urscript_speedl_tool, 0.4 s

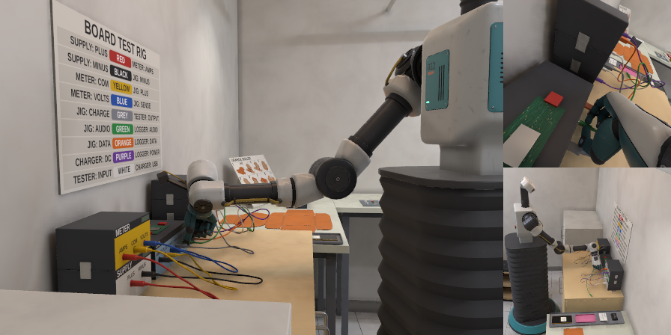R -170 296 1108, -26 97 -2, 12 6 99, 0, tips 18 37 106, 19 55 108, 7 45 62, -10 43 56, -22 42 51. Base. Camera 1198, 0 8 100, 100 1 0

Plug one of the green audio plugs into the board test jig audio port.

speedl(in_tool([0.015, -0.004, -0.002, 0.00, 0.00, 0.00]), a=5)
rq_move(255)
set_thumb([0.000, 0.000, 0.000])
set_index([0.000, 0.000, 0.000])
set_middle([0.000, 0.000, 0.000])
set_ring([0.000, 0.000, 0.000])
set_little([0.000, 0.000, 0.000])
set_base([-0.001, 0.000, -0.002])
